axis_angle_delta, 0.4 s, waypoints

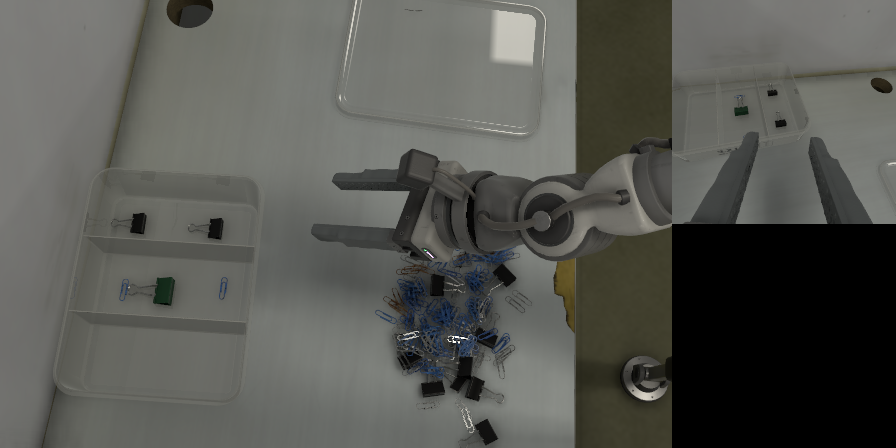R 100 641 218, 20 76 -62, 97 -25 1, 46. Camera -196 608 932, 36 4 -93, 11 -99 0

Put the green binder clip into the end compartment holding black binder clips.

position: -4.1 11.8 -10.0; rotation: -0.67 0.11 0.74 19.9
